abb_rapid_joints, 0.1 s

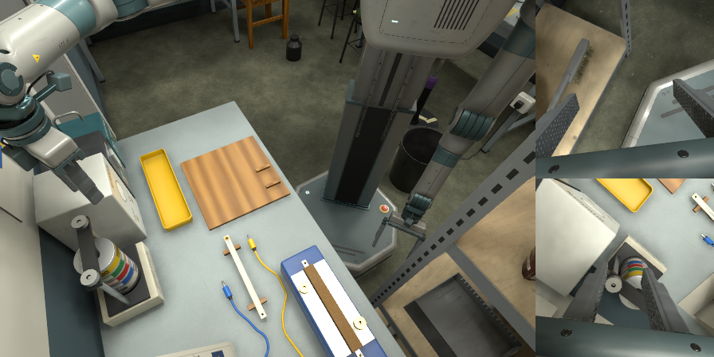R joints 72 65 -64 78 -100 98 27, 609 -589 1173, -1 0 -100, 28 96 0, 46. L joints -8 1 -13 28 -1 9 1, 239 188 459, 46 -12 -88, -22 -97 1, 128. Torso joints 929. Base. Camera 827 -157 1667, -55 -16 -82, -26 97 -2
T_ROB_R: MoveAbsJ [71.9,65.0,-63.7,77.8,-99.6,98.0,26.6], vmax, fine, tool0;
T_ROB_R: g_MoveTo 46.1;
T_ROB_L: MoveAbsJ [-8.2,1.2,-12.9,27.6,-1.1,9.2,1.1], vmax, fine, tool0;
T_ROB_L: g_MoveTo 128.0;
Set_torso [929.0];
Set_base [0.0,0.0,0.0];

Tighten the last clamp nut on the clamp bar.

T_ROB_R: MoveAbsJ [69.8,71.1,-62.5,92.1,-95.7,99.0,35.2], vmax, fine, tool0;
T_ROB_L: MoveAbsJ [-8.1,1.2,-12.9,27.6,-1.1,9.1,1.1], vmax, fine, tool0;
Set_base [0.0,-0.1,0.0];
